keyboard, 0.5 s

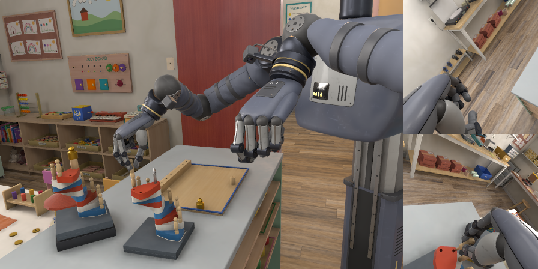R -201 288 796, -5 100 -6, -94 -7 -32, 2, tips 15 37 124, 24 53 126, 7 55 125, -10 43 56, -22 42 51. L 83 187 495, 0 100 0, 74 0 67, 9, tips 18 -30 106, 18 -64 107, 7 -44 74, -10 -40 66, -22 -39 59. Base. Camera 541, -1 26 96, 100 5 0

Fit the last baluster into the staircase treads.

R> f12 w1 x2
